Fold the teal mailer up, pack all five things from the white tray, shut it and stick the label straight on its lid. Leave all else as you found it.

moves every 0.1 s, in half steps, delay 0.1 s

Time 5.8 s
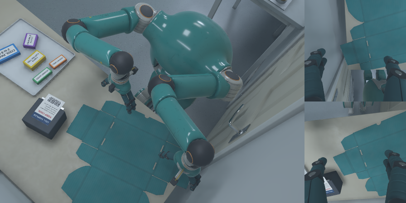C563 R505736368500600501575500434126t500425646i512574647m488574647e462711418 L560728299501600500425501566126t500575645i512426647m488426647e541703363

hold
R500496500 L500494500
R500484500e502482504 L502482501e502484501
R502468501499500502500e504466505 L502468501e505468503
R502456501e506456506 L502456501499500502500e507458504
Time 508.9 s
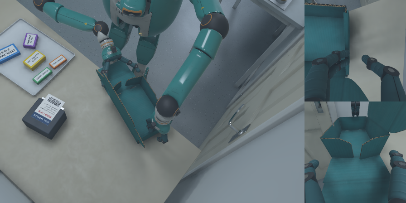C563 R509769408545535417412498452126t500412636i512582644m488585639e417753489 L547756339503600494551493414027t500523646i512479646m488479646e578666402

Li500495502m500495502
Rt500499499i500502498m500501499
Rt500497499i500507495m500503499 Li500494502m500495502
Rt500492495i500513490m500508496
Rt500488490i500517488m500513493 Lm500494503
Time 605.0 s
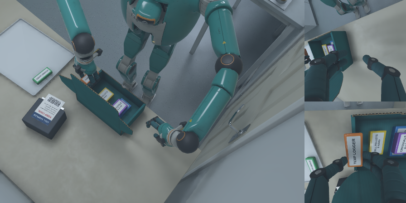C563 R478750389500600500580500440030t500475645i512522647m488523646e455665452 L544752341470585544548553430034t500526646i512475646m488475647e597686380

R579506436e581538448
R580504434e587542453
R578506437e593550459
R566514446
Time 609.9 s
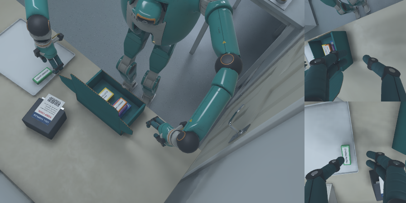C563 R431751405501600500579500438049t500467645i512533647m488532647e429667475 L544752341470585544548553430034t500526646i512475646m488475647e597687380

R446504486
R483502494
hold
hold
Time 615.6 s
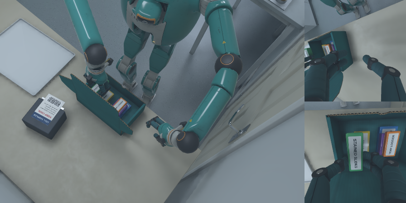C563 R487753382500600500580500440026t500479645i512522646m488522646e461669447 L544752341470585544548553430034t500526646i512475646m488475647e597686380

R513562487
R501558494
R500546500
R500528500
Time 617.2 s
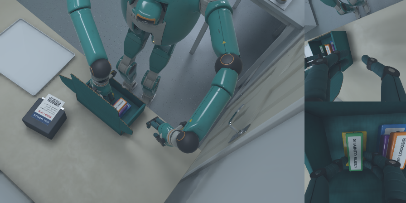C563 R489767380500600500580500440036t500473645i512526646m488526646e463679444 L544752341470585544548553430028t500523645i512478647m488478647e597687380

Ri500508500m500507500
Ri500504500m500502500
Ri500500501
Rm500498500
Ri500498500
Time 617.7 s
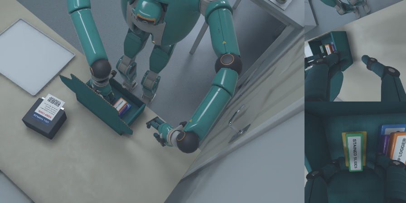C563 R489767380500600500580500440046t500468645i512532647m488531646e463679444 L544752341470585544548553430028t500523645i512478647m488478647e597686380

hold
R500498500 L500498496496500502500
R500486500 L501480472475494510500
R500470500e505478503 L501460449453488520500
R503442502500498500500e504460509 L503450441444486527500
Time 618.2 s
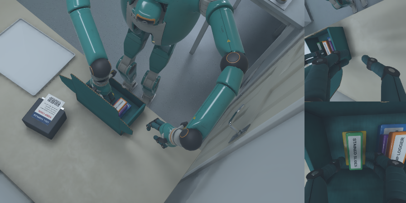C563 R489764380500600500580500439045t500468645i512530646m488530646e463676445 L543748335461589526548543423028t500523645i512478647m488478647e606680381

R509420505499492502500e499448513 L503452438441486527500
R524418515494474506500e496438518 L501454437440486529500
R540422522489456507500e496432526 L501454437440486529500
R549428527486446508500e498434529 L501452437441486527500
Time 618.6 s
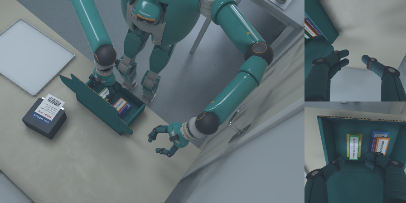C563 R494746383498600495590500456045t500468645i512530646m488530646e463663449 L543738320443580482549516415028t500523645i512478647m488478647e623675387

R545436530485442509500e497440531 L501454437441484527500
R524444526485440509500 L499458436441484527500
R504448521485440509500 L500460434441486527500
R490450517485442509500 L498460433441486527500
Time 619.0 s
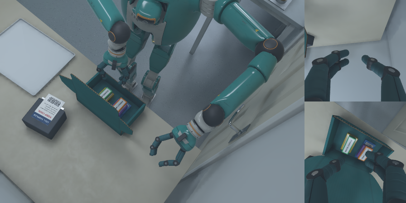C563 R499733388496598481600504499045t500468645i512530646m488530646e459652456 L543727305433551446558490419028t500523645i512478647m488478647e630675390

R483448516485442509500e460472543 L499462441444486527500
R481448516485440509500e459476545 L499474464464492518500
R481450516485442509500e456484546
R481450516485442509500e453492546
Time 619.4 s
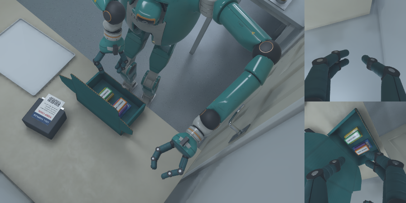C563 R496722391501595468590513542045t500468645i512530646m488530646e449647466 L543721297432526431564476427028t500523645i512478647m488478647e627675389

R479450515484442511500e455496547
R479452515484440511500e453504546
R480454514487444511500e457506544
R488474509494466506500
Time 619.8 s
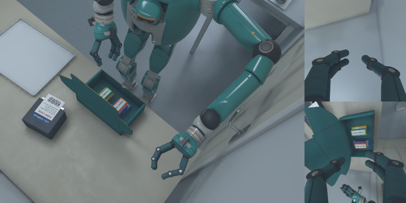C563 R491711395510591459562526574045t500468645i512530646m488530646e439647476 L543721297432526431564476427028t500523645i512478647m488478647e627675389

L501498498
hold
hold
hold
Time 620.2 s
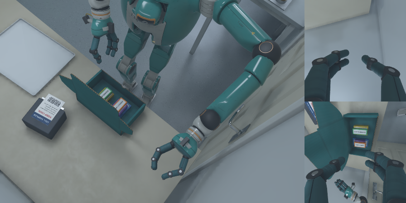C563 R491710395512591459558527577045t500468645i512530646m488530646e438648477 L543721297432526431565476427028t500523645i512478647m488478647e627675389

hold
hold
L500500500
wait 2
L500498500
L497494501499500502500
L493490500495498504500
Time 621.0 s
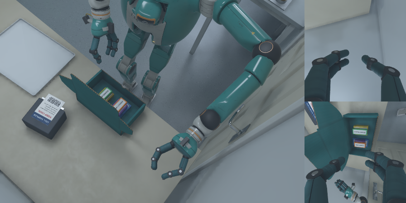C563 R491710395512591459558527577045t500468645i512530646m488530646e438648477 L543720297432525431565477427028t500523645i512478647m488478647e627675389

L487484502494498506500
L483476501491498506500e498508496
L484470500488496509500e504514498
L488468497488492509500e501512498
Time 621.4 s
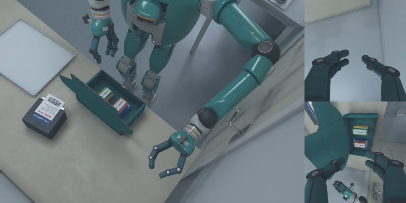C563 R491710395512591459558527577045t500468645i512530646m488530646e438648477 L539715297432517428568475431028t500523645i512478647m488478647e626676388

L489466495488490509500e499512497
L491464495488486509500e499514497
R500504500500500500500 L500478493490482505500e500518496
L506476490492480502500e502516497
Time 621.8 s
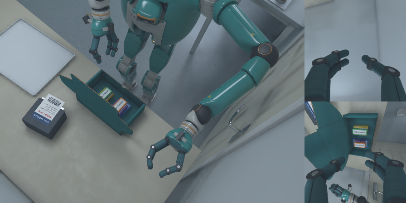C563 R491710395511590459558528577045t500468645i512530646m488530646e439647477 L538708295440506420576473440028t500523645i512478647m488478647e626679388

L511488493497478498500e502516497
L515496495501476494500e501514498
L517506499506478490500e501514498
L518514502510480487500e503516499
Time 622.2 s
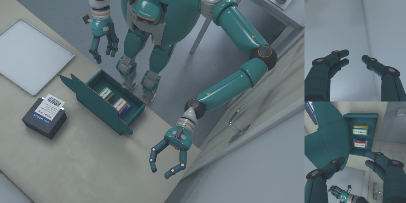C563 R491709395511590459558528577045t500468645i512530646m488530646e439647478 L541706294454509411584470454028t500523645i512478647m488478647e627682387

R498504499 L516528505513482482500e501516498
L514528508516486482500e501512498
L511530513518492483500e503512499
L508528517517494484500e503510499
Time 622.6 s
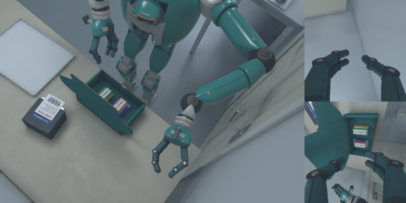C563 R491710395511590459558527577045t500468645i512530646m488530646e438648477 L545713296466525409584464459028t500523645i512478647m488478647e628685387

L508524517514496485500e503510499
L505524515513500487500e500506500
L501514510511500490500e500502500
L499504506
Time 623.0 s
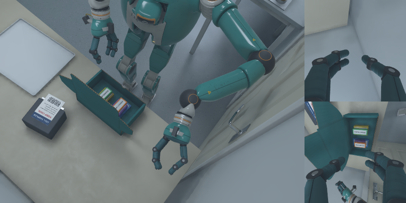C563 R491709395511590459558528577045t500468645i512530646m488530646e439647478 L546717299470536412581461456028t500523645i512478647m488478647e628686387

L501510503
L503498499500500500500
L500498500
hold
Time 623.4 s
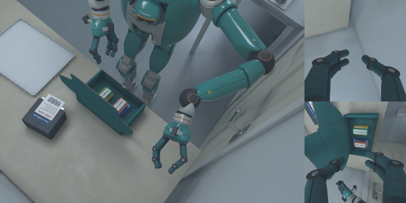C563 R491710395511590459558528577045t500468645i512530646m488530646e438648477 L546718299470537412581461456028t500523645i512478647m488478647e628686387

hold
Re489520495
Re478540489
Re476550485
Re476558481
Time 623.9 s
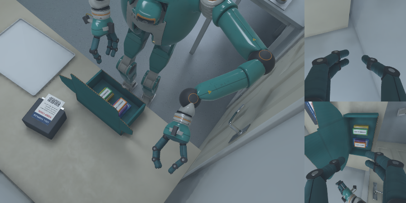C563 R491710395512590459558528577045t500468645i512530646m488530646e435655475 L546718299470537412581461456028t500523645i512478647m488478647e628687387

Re481558481
Re484560481
Re489560479
Re492562479
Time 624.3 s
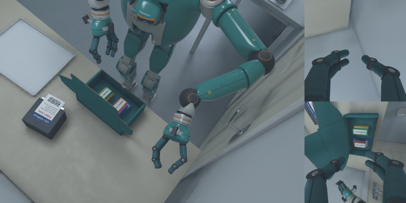C563 R491709395512590459558528577045t500468645i512530646m488530646e431668471 L546718299470537412581461456028t500523645i512478647m488478647e628686387

R500500500e496562479
Re500564477
Re506564475
R500502500e509558477
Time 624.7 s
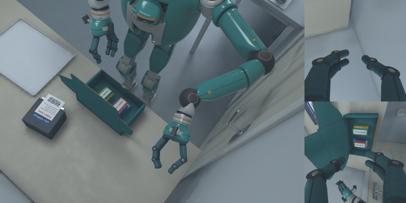C563 R491710395512590459558528577045t500468645i512530646m488530646e431682466 L546718299470537412581461456028t500523645i512478647m488478647e628686387

Re507532488
hold
hold
hold
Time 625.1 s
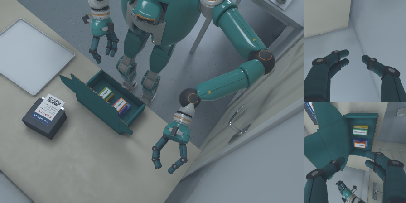C563 R491710395511590459558528577045t500468645i512530646m488530646e432686464 L546718299470537412581461456028t500523645i512478647m488478647e628686387

R491484464504502498500t500504500i500496500m500496500 L496506521509526489500
R482468430506502494500 L490510543516550482500
R483466429506500494500t500504500i500496500m500496500 L492504544515552483500
R484474441505500496500t500504500i500496500m500496500 L490508539514546485500
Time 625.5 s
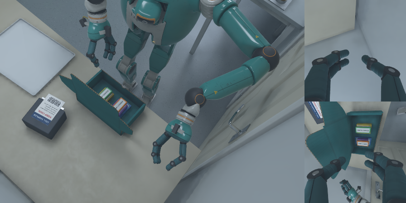C563 R489705385514591461559524577039t500472645i512528646m488527646e438683459 L544720305455547424564458436028t500523645i512478647m488478647e633681391

R482476445504500498500t500504500i500496500m500496500 L491506534513542487500
R479480445504500498500t500504500i500496500m500496500 L490504531513540487500
R480484448t500505499i500497499m500497499 L490504531513540487500
R478486447501502498500t500502500i500498500m500498500 L489506533514540485500e495518492
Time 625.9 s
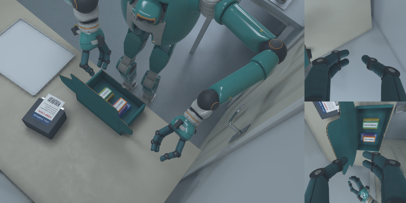C563 R485700373516592465559519578030t500476645i512523646m488523646e447678453 L542722313440559446537460416028t500523645i512478647m488478647e634676392

R474496451t500506498i500496499m500496499 L488510539516548482500e488526488
R472508457t500499501i500499501m500500501 L485512547517558480500e474522482
R479520473t500504500i500498500m500498500 L480508551519562481500e458516477
R490534489t500497501i500501501m500501501 L482512552520562479500e442514472
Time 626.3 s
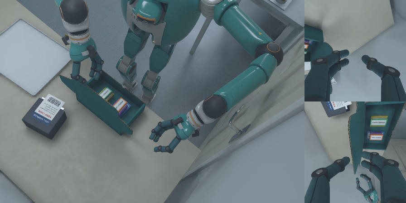C563 R480700363517592466560518578025t500479645i512521646m488521646e453677449 L539724323434572478498469405028t500523645i512478647m488478647e629681388

R497540498 L480510551520562479500e431512472
R501538503 L482508548517558480500e422510471
R501526503 L490508531510538487500e446506481
L497502512505514496500
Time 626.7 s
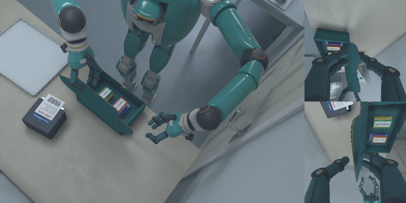C563 R479709363516592465560518578027t500477645i512521647m488521647e450682450 L535726334444581516454485413028t500523645i512478647m488478647e615683383

R502500501 L501500503501502498500
hold
hold
hold
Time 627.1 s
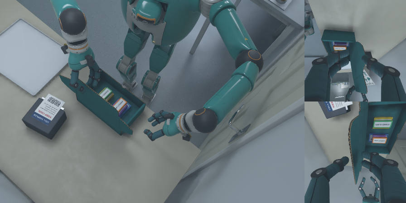C563 R479709363516592465560519578028t500477645i512521647m488521647e450682450 L536726335445582518451487414028t500523645i512478647m488478647e614683383

L501502498
L501502498
hold
hold
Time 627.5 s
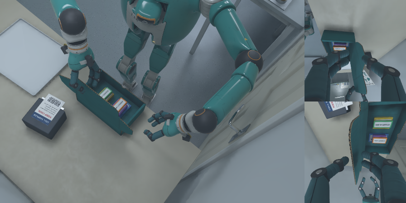C563 R479709363516592465560519578028t500477645i512521647m488521647e450682450 L536727335446582518451487414028t500523645i512478647m488478647e614683383

Rt500503500i500497500m500497500
Rt500504500i500495500m500495500
Rt500504500i500495500m500495500
Rt500504500i500495500m500495500
Rt500504500i500495500m500495500
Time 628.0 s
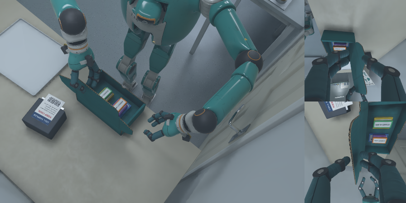C563 R479709363516592465560519578019t500481645i512517647m488517647e450682450 L536727335446582518451487414028t500523645i512478647m488478647e614683383

Rt500504500i500495500m500495500
Rt500504500i500495500m500495500
Rt500504500i500495500m500495500
Rt500504500i500495500m500495500
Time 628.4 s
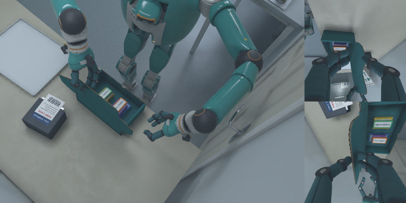C563 R479709363516592465560519578008t500486645i512511647m488511647e450682450 L536727335446582518451487414028t500523645i512478647m488478647e614683383

Rt500504501i500495500m500495500
Rt500504501i500494500m500495500
Rt500501500i500499500m500498500
Rt500508496i500493497m500495497
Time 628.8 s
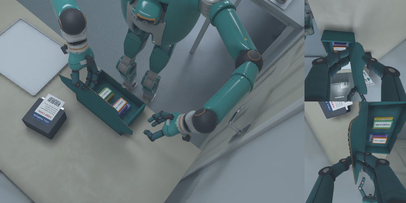C563 R479709363516592465560519578002t500488646i512508648m488506647e450682450 L536727335446582518451487414028t500523645i512478647m488478647e614683383

Rt500516491i500487493m500489494
Rt500522487i500482490m500484491
L500500500
R500498500t500521488i500482491
Rm500485493
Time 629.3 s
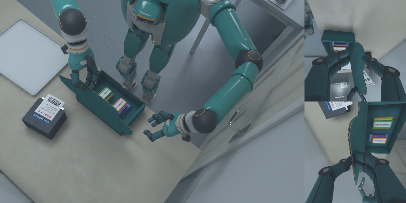C563 R479709363517592465560518578000t500491645i512507646m488505645e450682450 L536727335446582518451487414028t500523645i512478647m488478647e614683383

R502498501499500502500
R508500510486500512500
R514500520472500523500
R518504528462500528500
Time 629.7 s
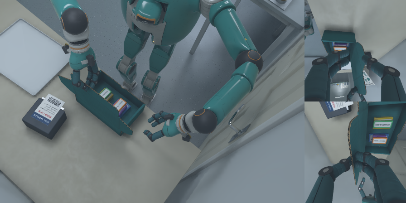C563 R480709364511590459559528576000t500491645i512507646m488505645e445684453 L536727335446582518451487414028t500523645i512478647m488478647e614683382

R522512530457500532500
R524520529455500536500
R523528528457500537500t500522488m500487494
R520538524458498535500
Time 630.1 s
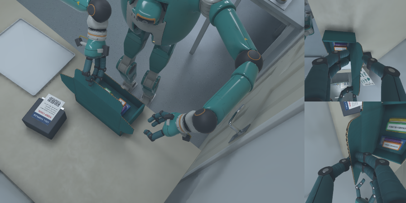C563 R484711370490572431547564560000t500489645i512506646m488503645e437687460 L536726335445582518451487414028t500523645i512478647m488478647e614683383

R516546519457498537500
R512554514457500537500i500485493m500489495
R509556508457500537500
R505554503457500537500
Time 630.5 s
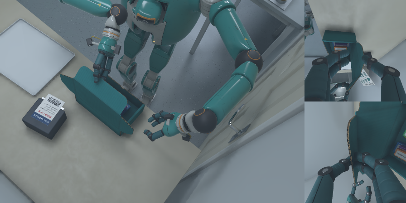C563 R487717374475539411526591533000t500489645i512504645m488503645e436697460 L536727335446582518451487414028t500523645i512478647m488478647e614684382

R503550499458502535500
R499550495455502536500m500486493
R495550490455502536500
R496542491465500530500
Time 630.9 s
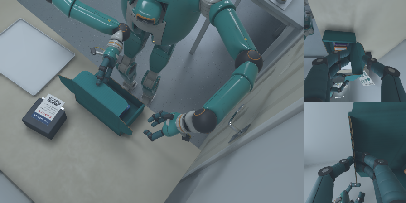C563 R487726374470499405500600499000t500490644i512504646m488505646e439710459 L536727335446582518451487414028t500523645i512478647m488478647e614683382

R499524495483500516500
hold
R499508497
R499508497502502501500m500484491
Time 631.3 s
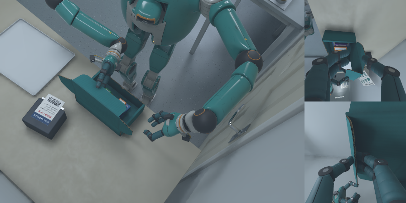C563 R487729373471484406491599486000t500491644i512504646m488505646e440712459 L535726335446582518451487414028t500523645i512478647m488478647e614683383

hold
hold
Rt500512494i500492496m500491496
Rt500501500i500499500m500499500
Rt500499500i500501500m500501500
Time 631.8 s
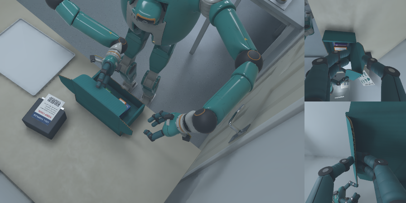C563 R487729373471484406490599486000t500490644i512504646m488506646e441713459 L536727335446582518451487414028t500523645i512478647m488478647e614683382

Rt500498500i500503500m500503500
Rt500497500i500504500m500504500
Rt500494499i500511500m500510500
Rt500488499i500515500m500514500
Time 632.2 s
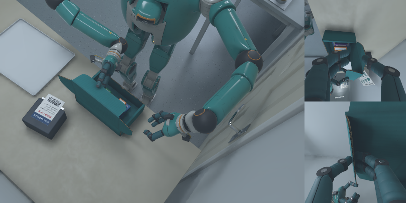C563 R487729373471484406490599487007t500484646i512507646m488509646e441713459 L536727335446582518451487414028t500523645i512478647m488478647e614683383

Rt500488499
Rt500491499
Rt500495499
Rt500499500i500502501
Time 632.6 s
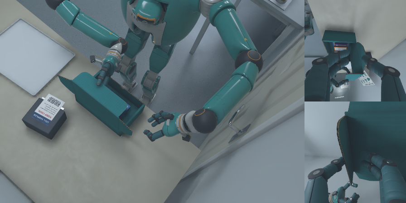C563 R487729373470485406490599487034t500469645i512521646m488521646e441713458 L536727335446582518451487414028t500523645i512478647m488478647e614683383

Rt500502500
R504506505t500504500
R511518516t500506500e507508497
R517526527t500507500
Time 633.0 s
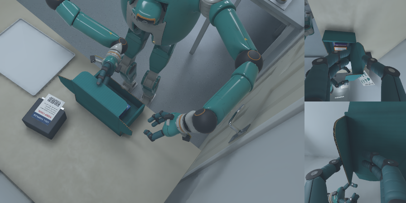C563 R488730374470485406490599487037t500468645i512522647m488522646e441713458 L536726335446582518451487414028t500523645i512478647m488478647e614683383

R516526528504498498500t500508500
R499516532512498488500t500508500
R474502543525496475500t500508499
R453492554536494464500t500508499
